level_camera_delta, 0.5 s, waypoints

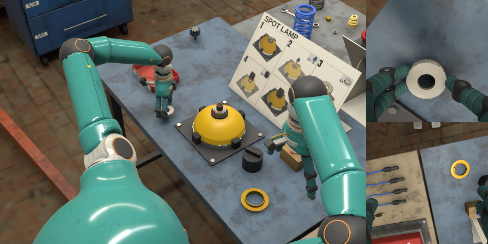R 224 874 706, 0 100 0, -43 0 90, 126, tips 0 -75 146, 12 74 147, -12 74 147. L -95 1169 1225, 1 100 -1, 27 0 96, 43, tips 0 31 145, 12 -29 146, -12 -30 146. Base. Camera 1193, -2 71 70, 100 3 0

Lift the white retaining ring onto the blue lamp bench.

R500500500 L500509500500500500505t500503500i500497500m500497500 B500500500
